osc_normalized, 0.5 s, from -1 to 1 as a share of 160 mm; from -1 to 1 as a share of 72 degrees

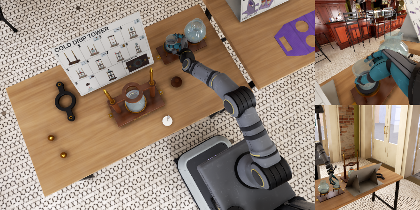R 750 -17 127, 71 38 -59, 47 -88 0, 51, tips 15 8 107, 21 71 107, 2 72 104. Base. Camera 266 335 1210, 21 -12 -97, -48 -88 0

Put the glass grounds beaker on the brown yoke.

[0.003, -0.006, 0.273, 0.000, 0.000, 0.000, 0.10, 0.000, 0.000, 0.000, 0.000, 0.000, 0.000, 0.000, 0.000, 0.000, 0.000, 0.000, 0.000]
